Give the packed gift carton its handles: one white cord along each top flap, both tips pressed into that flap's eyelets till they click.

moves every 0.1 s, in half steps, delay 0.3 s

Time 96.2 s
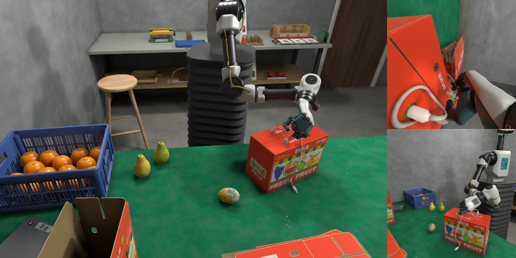C533 R589639455426563475532500405014t518526606i517567608m506543575r490540566l479539559e544621519

hold
hold
R505490511499498503500
R509482521498496504500
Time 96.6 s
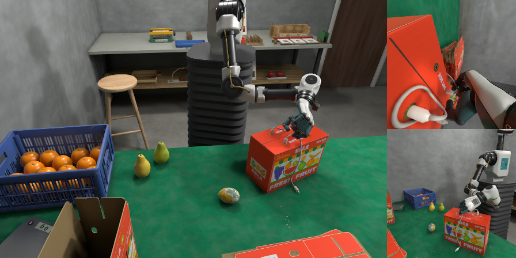C533 R589639455426563475532500405014t518526606i517567608m506543575r490540566l479539559e544621519

R516476528499496506500
R524476532498496508500
R529478533497496509500
R534482533496494508500
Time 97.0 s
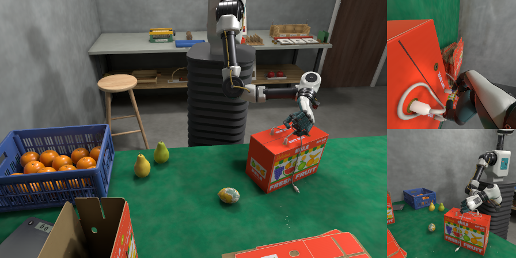C533 R590637458425561473534500406014t518526606i517567608m506543575r490540566l479539559e546622522

R536488532496494508500
R532492527497496509500
R526496521497498507500
R517496515496498505500
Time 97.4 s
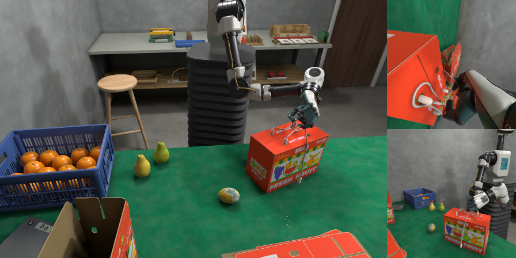C533 R596633464423556469537500407014t518526606i517567608m506543575r490540566l479539559e552625527

R508496509
hold
hold
hold
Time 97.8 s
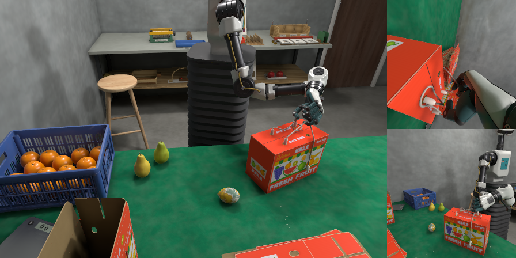C533 R601633468421551467538500408014t518526606i517567608m506543575r490540566l479539559e559626533

hold
hold
hold
Ri500499499
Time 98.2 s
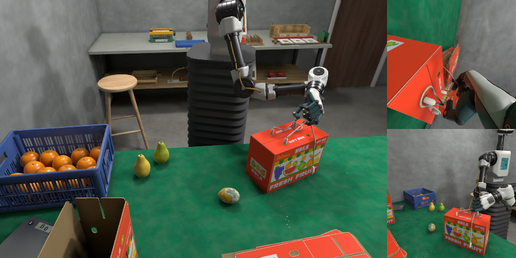C533 R601633468421552467539500408014t518526606i517567608m506543575r490540566l479539559e559626533

hold
hold
hold
hold
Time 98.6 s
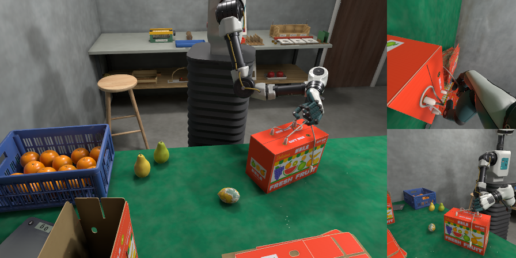C533 R601633468421552467539500408014t518526606i517567607m506543575r490540566l479539559e559626533

hold
Rm501501500
hold
hold
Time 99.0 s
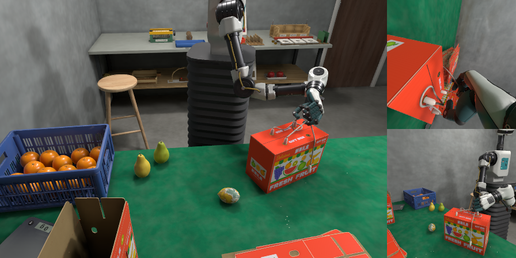C533 R601633468421552467538500408014t518526606i517567607m506543575r490540566l479539559e559626533

hold
Ri500501500m499500500
hold
hold
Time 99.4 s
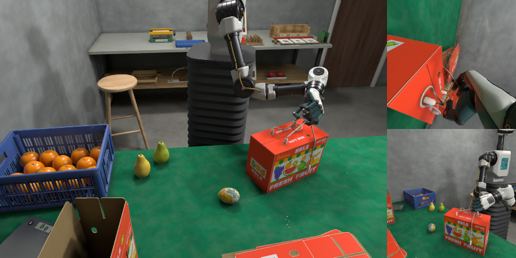C533 R601633468421552467539500408014t518526606i517567607m507544574r490540566l479539559e559626533

hold
hold
hold
Ri500499501m500499500
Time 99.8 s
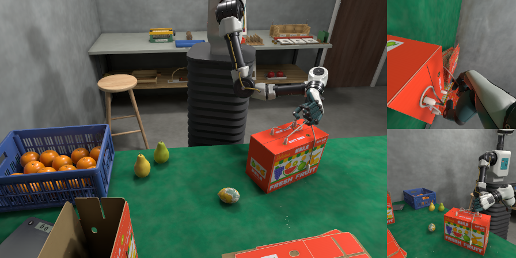C533 R601633468421552467539500408014t518526606i517568607m506544574r490540566l479539559e559626533

hold
R503498505501498502500t499496500i499504500
R511498509499496503500i499505500
R520496515498492504500
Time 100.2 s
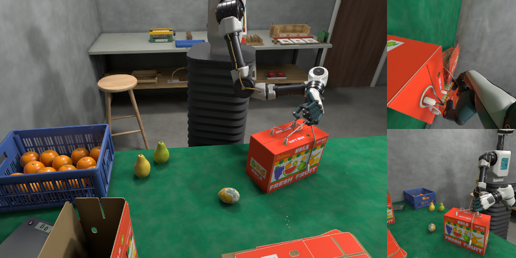C533 R601633468421552467539500408014t518526606i517567608m506543574r490540566l479539559e559626533

R529498522498490504500i500502499m500501500
R537498526498492504500i500501499
R541500528498494504500
R538502528498494504500
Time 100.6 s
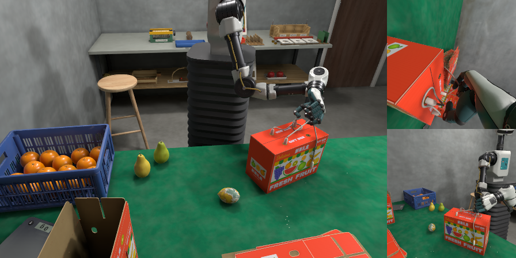C533 R605633470421549463543500410020t517523606i517572608m506543574r490540566l479539559e562627537

R531502525498494504500i500499500
R521500517498496504500
R508498509498498501500
Ri500499500
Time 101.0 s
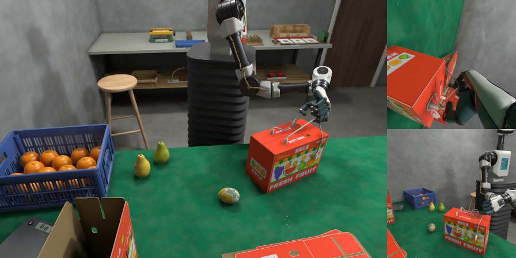C533 R613634475422547459546500411021t517523606i517573608m506544574r490540566l479539559e567627542

hold
Ri500499500
hold
hold
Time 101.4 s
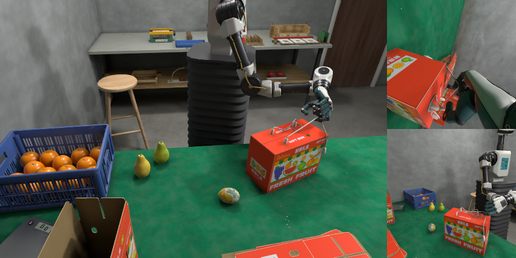C533 R615634476422546458548500412021t517522606i517572608m506544574r490540566l479539559e569627544

Ri500499499
hold
hold
hold
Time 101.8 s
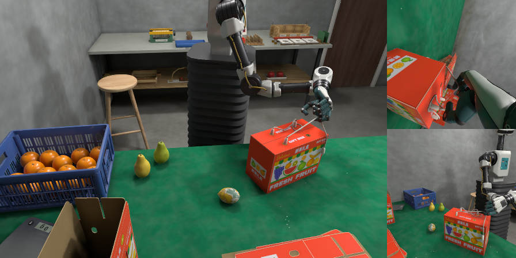C533 R615634476422546458548500412020t517522606i517571608m506544574r490540566l479539559e569627544

hold
hold
R508498509
R519500514i500500501
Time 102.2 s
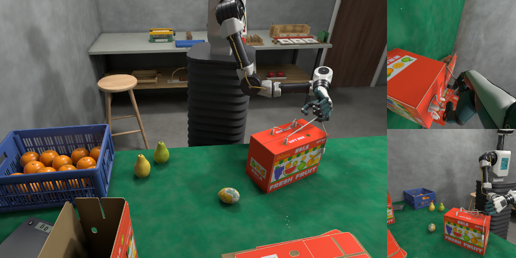C533 R614634476422546458548500412020t517523606i517571607m506544574r490540566l479539559e569627544

R528502520
R532504522
R534506525
R534508525
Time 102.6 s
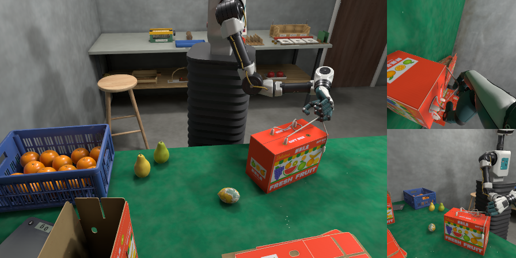C533 R618635478422546458548500412020t517523606i517571608m506544574r490540566l479539559e572626546

R531514525
R523518520
R514520514
R507518507
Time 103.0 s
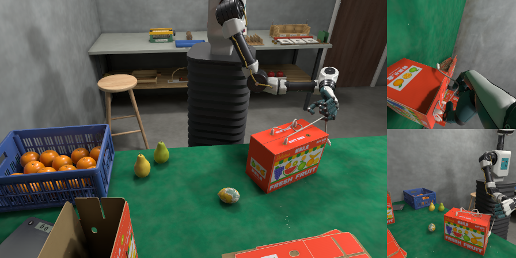C533 R625637482422546458548500412020t517523606i517571608m506544574r490540566l479539559e577625550

R501510504
hold
hold
R498496501
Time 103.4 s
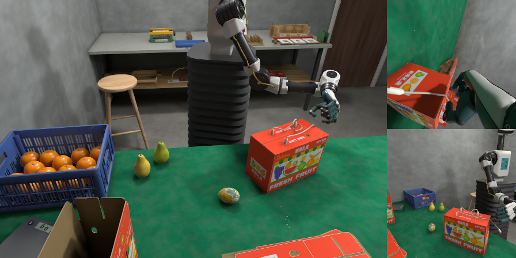C533 R628642485422545458548500412020t517523606i517571608m506544574r490540566l479539559e580624552

hold
hold
hold
R498496501
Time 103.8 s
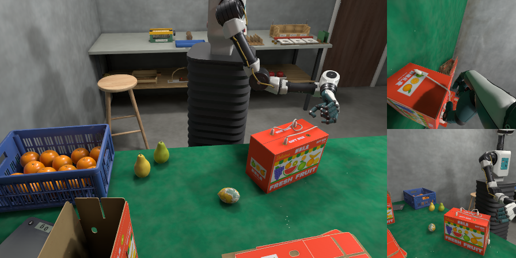C533 R628642484422546458548500412020t517523606i517571608m506544574r490540566l479539559e580624552

hold
hold
hold
hold
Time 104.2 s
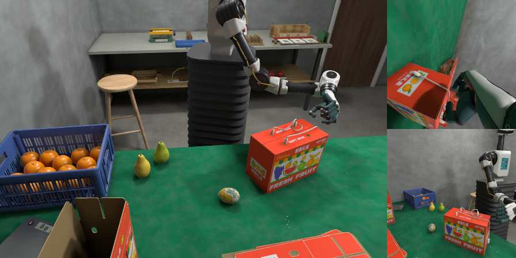C533 R628642484422546458548500412020t517523606i517571608m506544574r490540566l479539559e580624552

hold
hold
hold
hold
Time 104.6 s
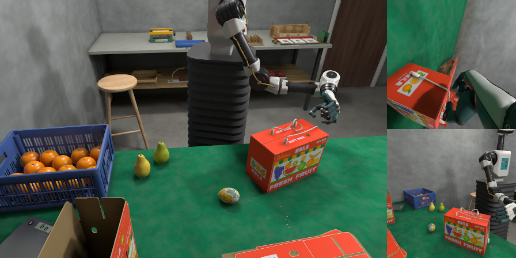C533 R628642484422546458548500412020t517523606i517571608m506544574r490540566l479539559e580624552

hold
hold
hold
hold
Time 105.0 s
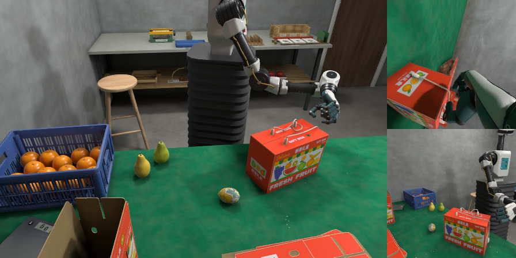C533 R628642484422546458548500412020t517523606i517571608m506544574r490540566l479539559e580624552

hold
hold
hold
hold
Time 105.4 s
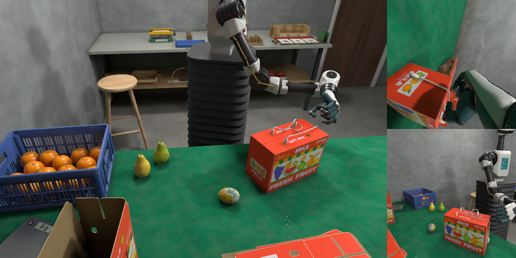C533 R628642484422546458548500412020t517523606i517571608m506544574r490540566l479539559e580624552

hold
hold
R503504501t501504500i501496499
R508514502t501505499i501495498m500500499
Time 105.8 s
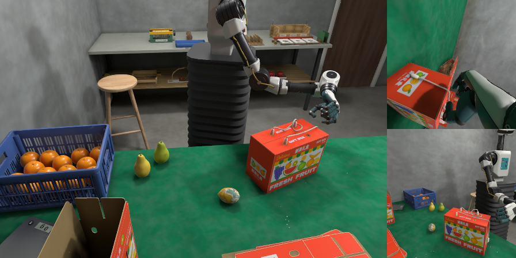C533 R628642484422546458548500412020t517523606i517571608m506544574r490540566l479539559e580624552

R516530502500502500500t500504500i500497500m500499500
R524542503t500504498i500495498m500500499r500501499
R531548503500502500500t500500501i500500501m500500501r500500501
R535550505t500503499i501495498m500500499r500500499l500501499
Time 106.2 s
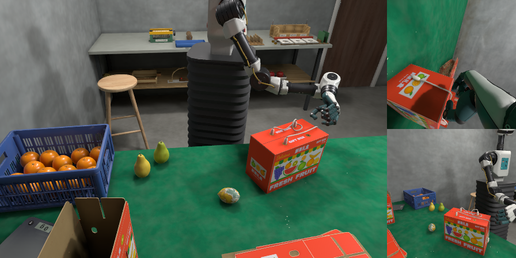C533 R630646484421545458547500412014t517527606i518567607m506544574r490540566l479539559e582623552

R534544508t500498501i500502501m500500501r500500501l500500501
R527534511499502498500l500500501
R509532506t500498501
R492532498
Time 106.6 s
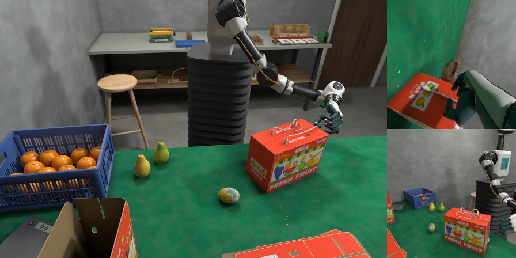C533 R637657485421545459546500411010t517529606i518564606m506543574r490540565l478539559e591616552

R483528492
R484516494
R489506498
hold
